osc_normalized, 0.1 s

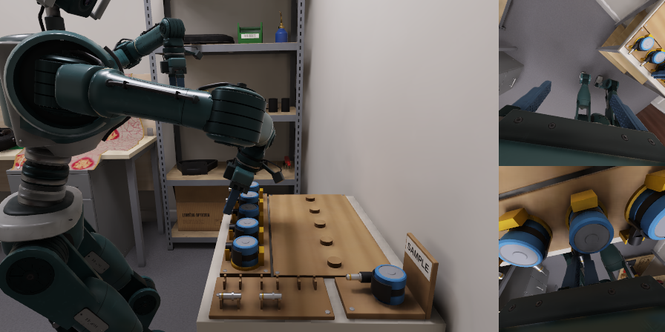R 367 -139 40, -36 17 -92, -42 -91 0, 9. L 329 218 302, 0 0 -100, 0 -100 0, 110. Base. Camera 104 -908 387, 37 89 -28, 92 -39 -2

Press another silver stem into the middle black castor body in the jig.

[-0.001, -0.001, -0.002, 0.000, 0.000, 0.000, 0.99, 0.000, 0.000, 0.000, 0.000, 0.000, 0.000, -1.00, 0.000, 0.000, 0.000]
